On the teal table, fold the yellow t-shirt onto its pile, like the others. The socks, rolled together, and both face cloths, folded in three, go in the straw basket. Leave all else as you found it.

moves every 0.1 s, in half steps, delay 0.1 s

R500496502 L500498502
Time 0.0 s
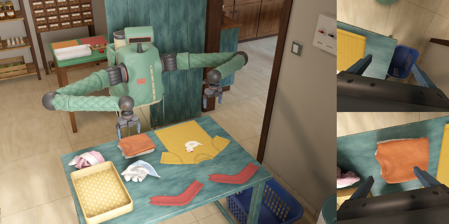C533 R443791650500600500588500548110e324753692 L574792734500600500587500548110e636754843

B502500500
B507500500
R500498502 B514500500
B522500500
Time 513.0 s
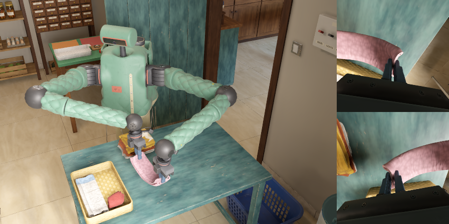C533 R460788596507599491557489419010e334705623 L490788553494599509557511419007e576720644

R448492490502506501500 L440490484498506499500
R444494491502506501500 L438492484498506499500e442502459
R442494490500504502500 L433494486498506499500e438500458
R438494491500506502500 L431494486496506499500e436502458
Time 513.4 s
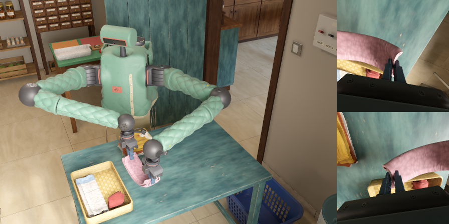C533 R449787593505600493554491416010e326704626 L478787549495600508554509416007e566718638

R438496491502506501500 L430494484498506499500e435504460
R438494491502506501500 L426494485498506499500
R436494489500506502500 L426494485498506499500
R436496491500506500500 L426496485498506499500
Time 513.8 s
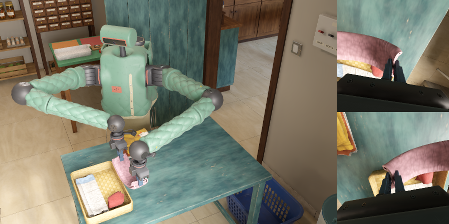C533 R435786590504600494551492414010e313704631 L461786545496600507550507414007e552717629

R436496491502506500500 L428496485498506500500e427508464
R436496489502504501500 L426496485498506500500
R437496489500504502500e463510517 L428496485498504499500
R437498489500504502500e462508520 L428496485498506499500
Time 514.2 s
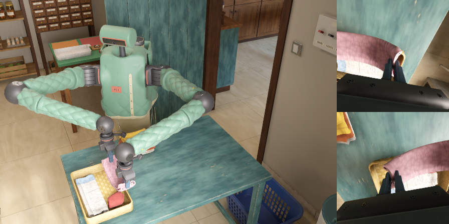C533 R423786588504600494548493412010e305705635 L448786541497600506547507412007e543717625

R437498489502506501500 L432498484496506499500
R439500486 L432500484
R438502484502504501500 L432502482496504499500
R438510484502504501500 L434508481e413520472
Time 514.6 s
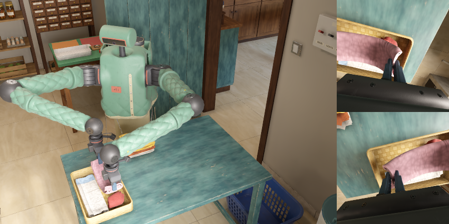C533 R408786584503600495545495411010e294707641 L432786537498600504544505411007e526718618

R438516484502504501500 L431514480496504499500e412520476
R441522486502504501500 L438522482496504499500e417524479
R452526487503502503500 L451526485496504499500
R467526492 L467528490
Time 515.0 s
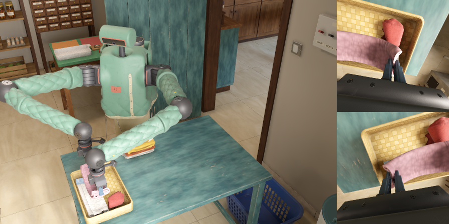C533 R395791581502600497542497409010e287710645 L418790532499600502542502409007e513720615

R483528496502500501500 L480530495496500499500
R491530498502500501500e504520491 L489530498
R494530499e509520487 L494528499
R496524501e511518487 L498524499
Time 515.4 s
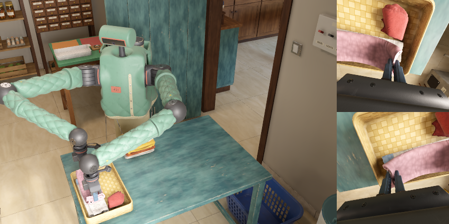C533 R391796579501600499542499409010e286712645 L414796531500600501542500409007e509723614

R499518502 L498518500498502500500
R500508502502500500500 L500508502
hold
hold
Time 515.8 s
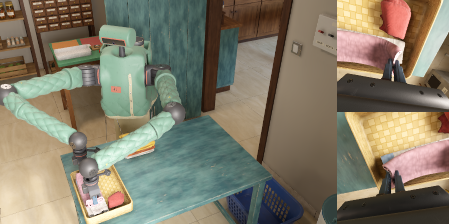C533 R390801579501600500542500409010e286714645 L413801530500600500541500409007e508725614

hold
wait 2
R505496503
L505498503
R505496503
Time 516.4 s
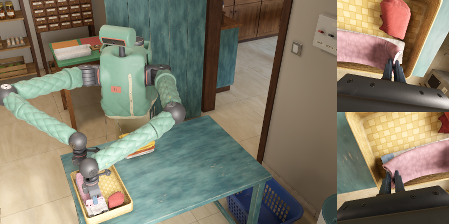C533 R391801579501600500542500409010e286714644 L413801530500600500541500409007e508725614

hold
hold
hold
R502502501 L502500501
R502506501 L502506501
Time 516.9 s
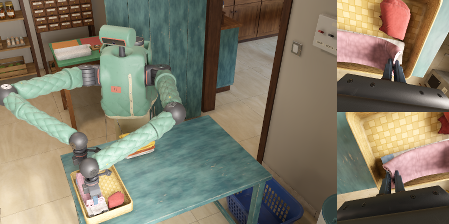C533 R391801579501600500542500409010e286714644 L413801531500600500541500409007e509726614

R503512503 L502512501
R501516504 L502516501
R501518504 L502518501
R500518502 L502518501
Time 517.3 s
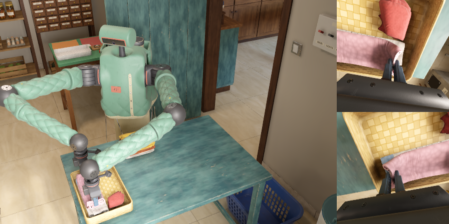C533 R391804579501600500542500409010e287716644 L413804530500600500541500409007e508728613

R502518501 L502518501e476518496
R503516503 L502516501e476516496
R503512503 L502512501e478520495
R500508502 L503508503e483524496
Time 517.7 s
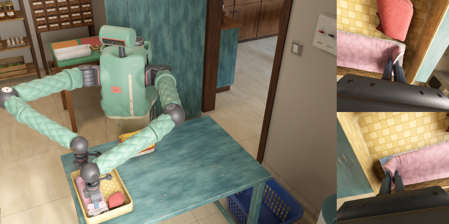C533 R391808579501600500542500409010e287718643 L413808530500600500541500409007e508728613

R500506502
hold
L500498502
hold
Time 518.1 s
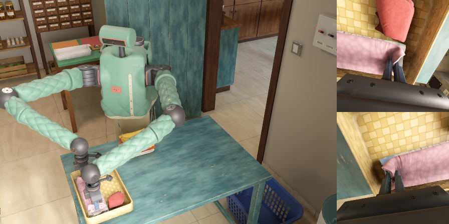C533 R391809580501600500542500409010e287719643 L414809530500600500541500409007e508729613

R502498501498500500510 L502500501500500500509
R501498504498500500505 L504498499
R500498508500500500513 L503498497500500500517
R498498511 L505496495
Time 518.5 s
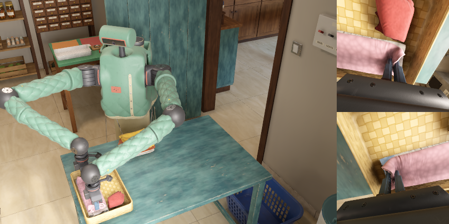C533 R391809580501600499542499409010e287719643 L414810530500600500542500409015e508730613

R498496511500500500518 L505494495500500500510
R497492511 L506492492
R497490511 L506490492
R498484509e503496497 L507484494
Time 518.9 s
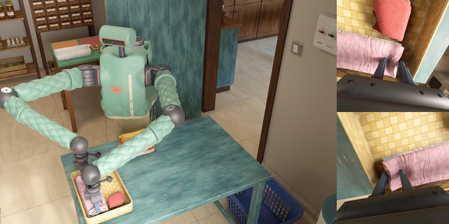C533 R390809581501600500542499409034e285719644 L414809528500600500541500409034e507730613

R499478506 L504478499
R501466504 L502466501
R503458503 L503458503500500500503
R502450501 L501450504
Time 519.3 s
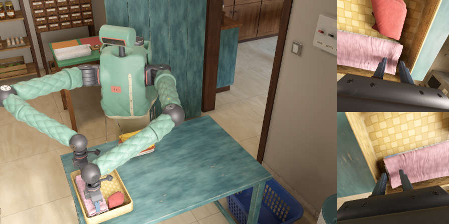C533 R389805582501600500542499409034e284716646 L415806527500600500542500409034e507728613

R502446501 L501448504
R504446499 L499446504
R504448499e511482495 L501448504e482484502
R504458499 L501456506
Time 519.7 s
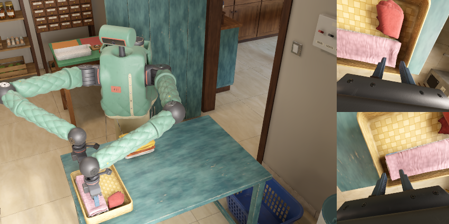C533 R390795582501600500542499409034e284712647 L415795528500600500542500409037e508724614

R502466500 L501464504
R502480501 L501480504
hold
hold
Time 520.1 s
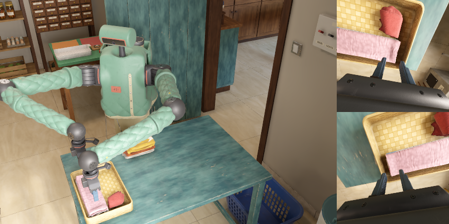C533 R390789582501600500542499409034e284709648 L415789528500600500542500409037e508719614

hold
R502492501 L503490503
R502486501500500502503 L504482507
R501478504 L506474509498498500500
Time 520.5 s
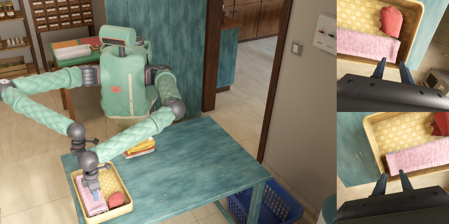C533 R390788582501600500542500409034e284708648 L415789528500600500542500409037e508719614

R501474504500500500504 L509468512498498500503
R499468504 L514460515500498500500
R499464504500498500500 L517456519500498500505
R499460506 L522454523500496500500e509484504
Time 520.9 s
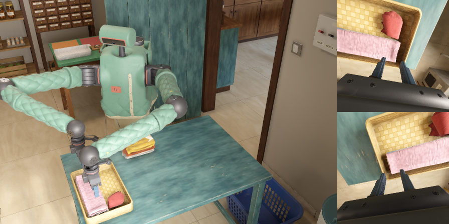C533 R389783582500600500542500409038e283706649 L416782531500600500543500410042e513715616

R500460508500498500504 L526456529500496500500
R498462509500498500500 L532458531500494500500
R496464509500498500500e502490501 L538466536500494500504
R494468510500498500500 L545470542500492500500
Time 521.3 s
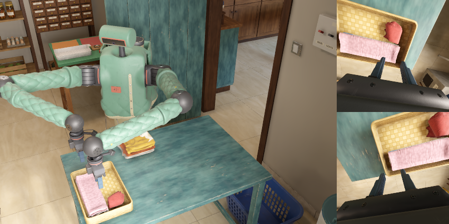C533 R389776583500600500544500410042e283704650 L421774535500600499545499411042e518710618

R493470512500496500504 L552470545500492500500
R489474515500496500500 L559472549502492500500e556490519
R486474518500496500503 L565476554502490501505e561490522
R482476519500496502500 L570476557500490502500e568494526
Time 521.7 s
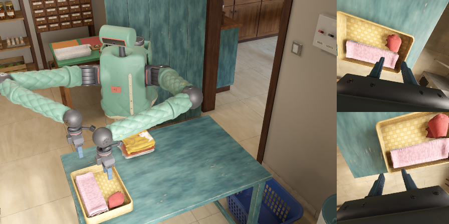C533 R387771585501600500546500411046e280701653 L431769544501600499550499414046e532706623

R480476519500494502500 L576478560500490500500e574498531
R480478519500494500500 L579478563502488500500e572498534
R479480522500494500504 L580480565502488500503e573498538
R477482522500494500500 L580484565502488500500e574500542
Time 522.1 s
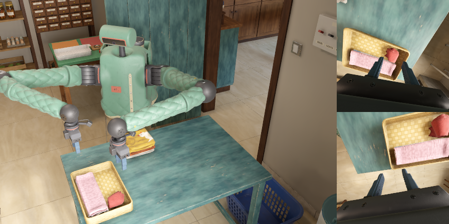C533 R383766589500600500549500413049e276700658 L446764556500600499557499418051e549703631

R475482523500494500500 L584484566500488500500e575500545
R477484524500496500500 L582486566500488500500
R477484524500496500503 L582488564502488500503
R477488522500494500500 L580490565502488500500
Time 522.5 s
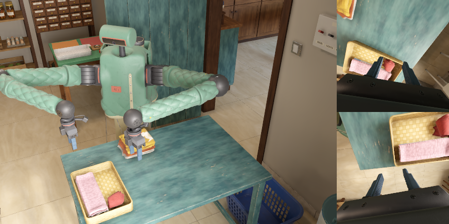C533 R377763593501600500552500415053e271700663 L462762570500600499564499423054e567701642

R479488522500494502500 L573490562502490500500e562508551
R477490522500494502500 L573490564500490500500e563506557
R479488524500496500500 L571490563500490500500
R477490524500496500500 L573492564500490500500
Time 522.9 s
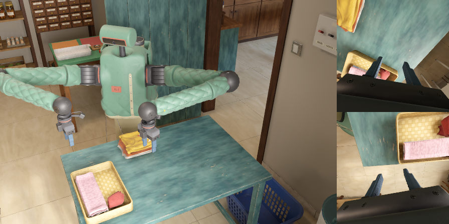C533 R373761597500600500556500417056e267701668 L478760583500600499570499428057e582703655

R477490524500494500503 L574494566502490500503
R477490524 L574492566502488500500e557518564
R475490525500496500500 L574492566502488500500e554516567
R475492525500494500500 L572492569500490500500e553520572
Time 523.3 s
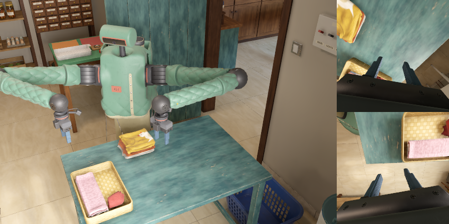C533 R367759603500600500559500419059e261703674 L495759598500600499576500435060e599707675

R475492525500494500500 L573496571500490500500
R475492525500496500500 L572494569502490500500
R475494525500496500500 L570496565502490500500
R477498524500496500500e488504517 L565496562502490500500
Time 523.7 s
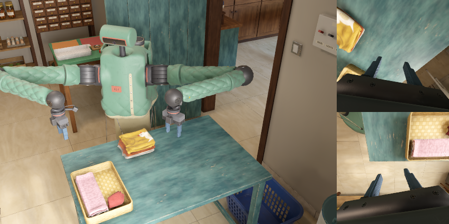C533 R362758607500600499562499421059e257705680 L510758612500600500580500440060e611713692

R479498522500496500500 L557496556500492500500
R482496519 L546496546500494500500
R485496514500498500500 L538498538500494500500
R488496511 L528498528
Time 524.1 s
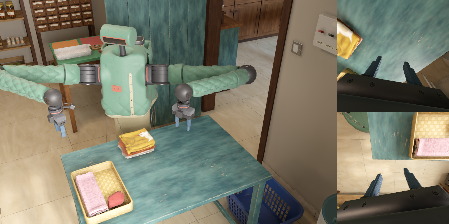C533 R358758611500600499563499423059e254706685 L522758623499600499584500445060e617720706

R492498508500498500500 L517498520501496498500
L507496513
L501496506
R499498502
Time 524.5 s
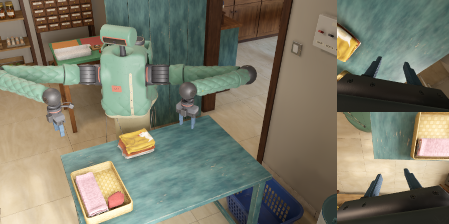C533 R357758612500600499564499423059e253706686 L525758626500600500585500447060e619721709

hold
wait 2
R497498503
R495498503 L497496503
hold
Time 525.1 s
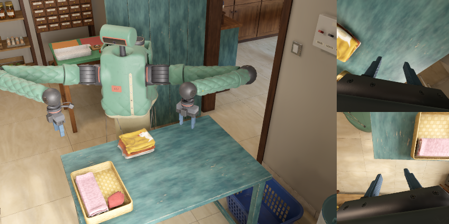C533 R357758613500600499564499423059e253706686 L525758626500600500585500447060e619721709

hold
hold
hold
hold
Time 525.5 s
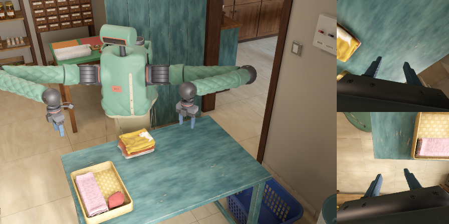C533 R357758613500600499564499423059e253706686 L525758626500600500585500447060e618721709

hold
hold
hold
hold
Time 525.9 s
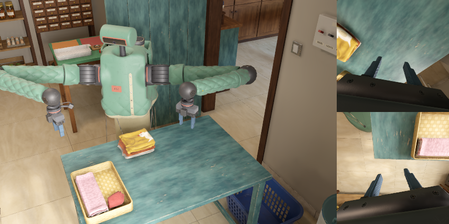C533 R357758613500600499564499423059e253706686 L525758626500600500585500447060e618721709

done
